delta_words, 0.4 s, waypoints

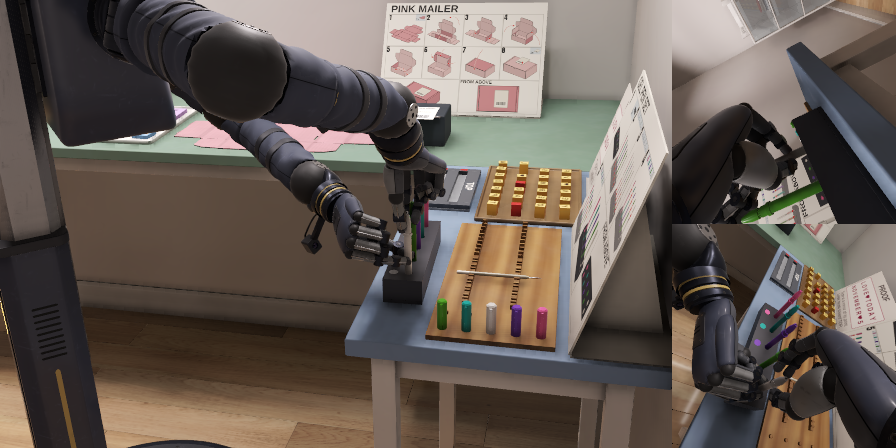R 81 486 1138, 0 100 0, 40 0 92, 20, tips 15 30 124, 24 64 125, 6 65 125, -10 40 66, -21 39 60. L 78 548 1141, 91 26 -31, 33 0 95, 0, tips 16 -38 124, 16 -57 125, 6 -45 63, -10 -42 56, -22 -41 51. Base. Camera 615, -2 39 92, 100 5 0

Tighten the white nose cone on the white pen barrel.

R away 1 ccw 34t500500500i500500500m500500500r500500500l500500500 L right 0 ccw 1t503479491i503519492m500500500r500500500l501501501 B500500501
